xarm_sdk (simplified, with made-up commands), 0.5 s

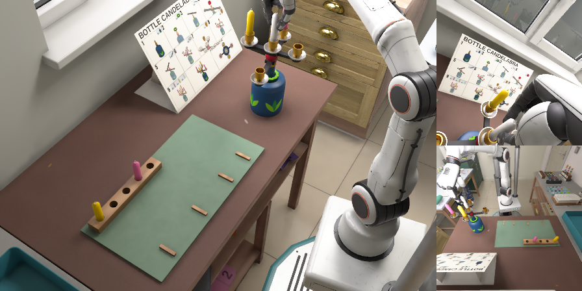R 473 -347 1122, 1 0 -100, 86 -50 1, 4, tips 22 48 176, 24 83 178, 10 64 90, -14 61 80, -31 59 73. Camera 187 834 1934, 24 -62 -75, -93 -37 1
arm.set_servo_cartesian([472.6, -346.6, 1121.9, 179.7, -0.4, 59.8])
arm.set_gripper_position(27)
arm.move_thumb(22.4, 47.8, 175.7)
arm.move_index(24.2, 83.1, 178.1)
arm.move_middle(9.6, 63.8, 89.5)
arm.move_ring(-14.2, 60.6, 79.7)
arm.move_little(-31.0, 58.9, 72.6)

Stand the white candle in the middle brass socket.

arm.set_servo_cartesian([472.2, -346.3, 1107.8, 179.9, -0.4, 59.8])
arm.set_gripper_position(0)
arm.move_thumb(25.8, 73.3, 167.0)
arm.move_index(27.3, 56.7, 167.9)
arm.move_middle(9.5, 63.8, 88.6)
arm.move_ring(-14.8, 60.2, 80.1)
arm.move_little(-31.0, 59.9, 72.6)
